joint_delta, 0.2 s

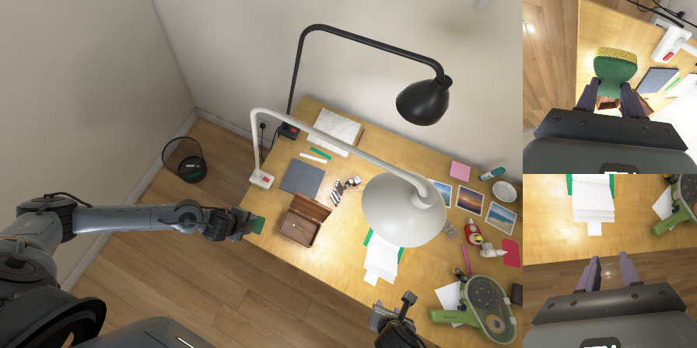R joints -13 66 -43 123 -13 -66 -108, 282 -349 913, 35 -24 -91, 9 -95 29, 35. L joints 5 45 -59 112 -20 -50 3, 319 128 871, 34 -25 -91, 94 11 32, 41. Torso joints 683. Base. Camera 209 26 1710, 32 17 -93, 47 -88 0

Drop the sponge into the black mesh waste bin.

R502497499499500498499500 L500502502500498501501499 B509518494
